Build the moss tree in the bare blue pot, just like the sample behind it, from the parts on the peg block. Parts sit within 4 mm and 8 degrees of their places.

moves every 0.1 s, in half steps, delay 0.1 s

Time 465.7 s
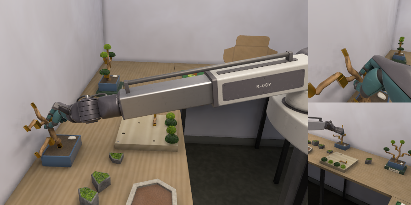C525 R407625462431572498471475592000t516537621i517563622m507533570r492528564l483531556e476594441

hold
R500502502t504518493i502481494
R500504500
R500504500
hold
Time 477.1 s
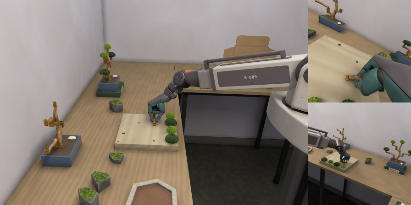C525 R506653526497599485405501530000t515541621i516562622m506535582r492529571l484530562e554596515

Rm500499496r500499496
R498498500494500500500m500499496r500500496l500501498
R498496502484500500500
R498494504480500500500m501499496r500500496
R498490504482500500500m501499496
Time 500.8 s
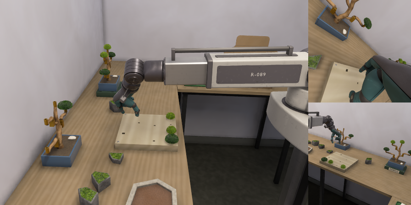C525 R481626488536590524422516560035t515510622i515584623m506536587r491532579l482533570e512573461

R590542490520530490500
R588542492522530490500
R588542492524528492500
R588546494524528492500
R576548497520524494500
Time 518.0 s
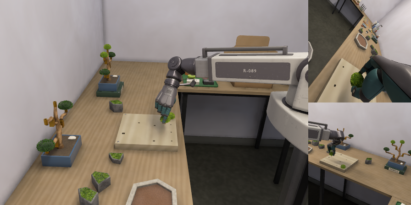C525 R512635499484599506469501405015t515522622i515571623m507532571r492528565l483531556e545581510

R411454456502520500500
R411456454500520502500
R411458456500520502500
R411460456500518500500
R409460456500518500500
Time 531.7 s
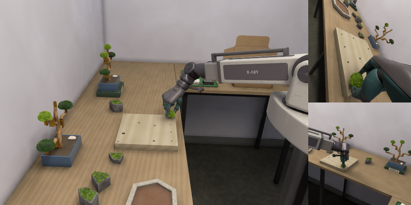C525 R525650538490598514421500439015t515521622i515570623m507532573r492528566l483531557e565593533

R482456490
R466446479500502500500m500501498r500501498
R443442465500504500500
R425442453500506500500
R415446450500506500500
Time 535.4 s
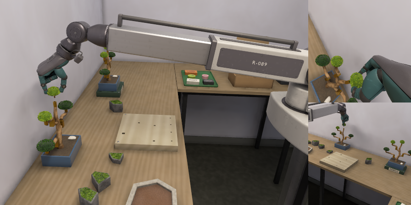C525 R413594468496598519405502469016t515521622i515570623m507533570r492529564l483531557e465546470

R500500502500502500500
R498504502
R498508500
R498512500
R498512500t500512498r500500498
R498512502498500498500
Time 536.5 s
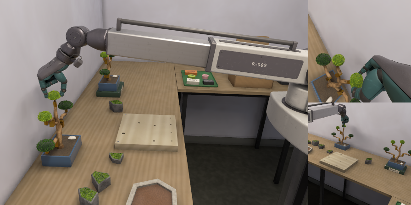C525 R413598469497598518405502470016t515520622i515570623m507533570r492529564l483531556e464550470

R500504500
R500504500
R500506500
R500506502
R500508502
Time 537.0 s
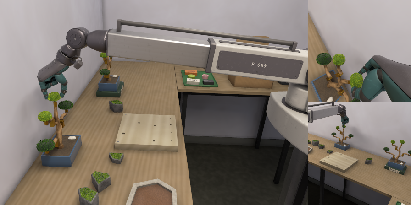C525 R413599468497598518405502470016t515520622i515570623m507533570r492529564l483531556e464551470

R500508500
R500510500
hold
hold
R498502500t501512498i501489499
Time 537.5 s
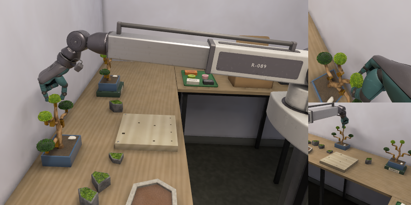C525 R413601469497598518405502470016t514520622i515570623m507533570r492529564l483531556e464553470

Rt501505499i501495499r500500499
Rt500499500i500499500r500500499
Ri500501500r499500500
Rt500499500r499500500
Ri500501500r500500499
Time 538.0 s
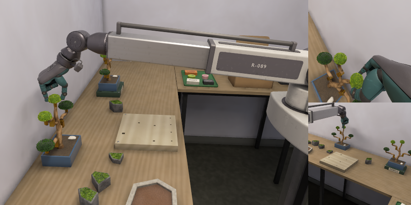C525 R413602468497598518405502470019t514518622i515571623m507533570r492529564l483531557e464553470

Rt500498500i500502500r500500499
Rt500495500i500507500m500500503r500500502l500500502
Ri500508500m500502505r500499505l500499505
Rt501498500i500505500m500501508r499501509l500500507
Rt501501500m500502511l500501510
Rt501503500m500501507
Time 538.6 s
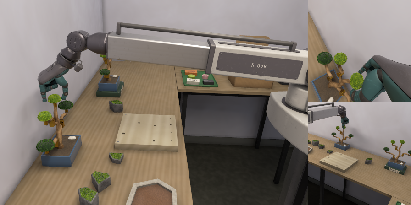C525 R413602468497598518405502470027t515514622i515579623m507534576r492529571l483530562e464553470

Rm500502505r500501503l500501505
Rm500501503r500501503l500501503
Rm500501503
Rr500501502l500501502
Rm499501502l500501502
Rm499501502
hold
Rm500500501l500500501
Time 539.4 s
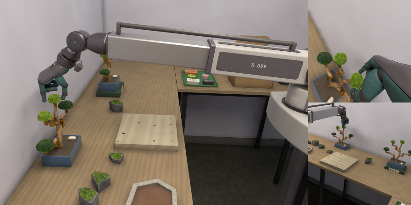C525 R413602468497598518405502470026t515517622i515579623m506536587r492531578l482532570e464553470

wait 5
R504488500
R510470500t500496500i500504500
R528458499t500492500i500508500
R552454497t500489500i500511499
R574460495t500488499i500511498
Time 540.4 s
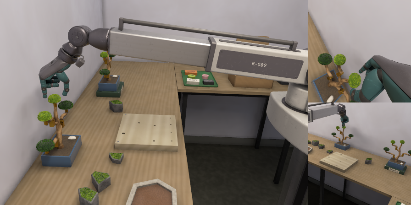C525 R415596468497598518405502470031t515514622i515582623m506536587r492531578l482532570e467548470

R586468494t500488500i500511498
R590480494t500488500i500510498
R590486494t500491500i500508498
R576490495
R556496497
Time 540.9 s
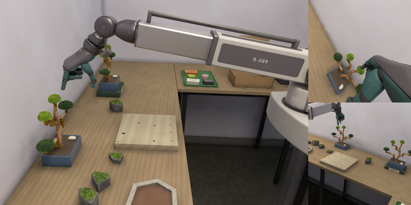C525 R438588467496598518405502470056t515496622i515598620m506536587r492531578l482532570e490542468

R532500497
hold
hold
hold
hold
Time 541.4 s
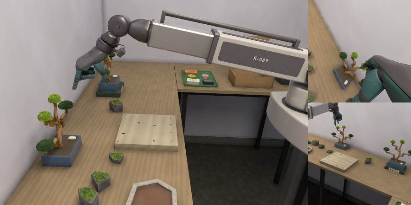C525 R446588466497598518405502470060t515494622i515600620m506536587r492531578l482532570e498542467

hold
hold
hold
hold
hold
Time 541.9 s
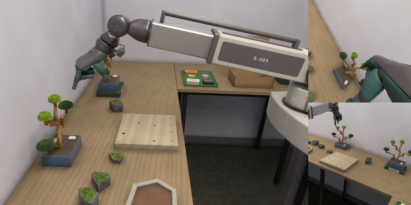C525 R446588466497598518405502470060t515494622i515600620m506536587r492531578l482532570e498542467

hold
hold
hold
hold
hold
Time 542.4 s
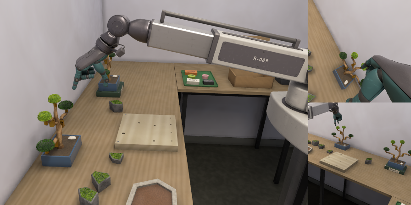C525 R446588466497598518405502470060t515494622i515600620m506536587r492531578l482532570e498542467

done
